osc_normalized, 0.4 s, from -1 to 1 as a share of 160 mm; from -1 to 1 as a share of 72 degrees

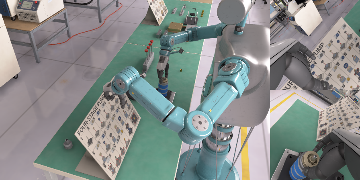R 380 -57 953, -17 5 -98, 27 96 0, 28, tips 16 16 124, 16 75 125, 6 45 62. L 506 386 1108, -5 -13 -99, -94 34 0, 44, tips 15 -6 124, 15 -87 125, 6 -44 74. Base. Camera 191 1106 1783, 24 -75 -62, -95 -30 0

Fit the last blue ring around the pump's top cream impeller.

[0.063, -0.021, 0.105, 0.000, 0.000, 0.000, 0.09, 0.000, -0.059, 0.000, 0.000, 0.074, 0.000, 0.000, -0.012, 0.058, 0.000, 0.000, 0.000, 0.000, 0.000, 0.000, 0.08, 0.000, 0.000, 0.000, 0.000, 0.000, 0.000, 0.000, 0.000, 0.000, 0.000, 0.000, 0.000]
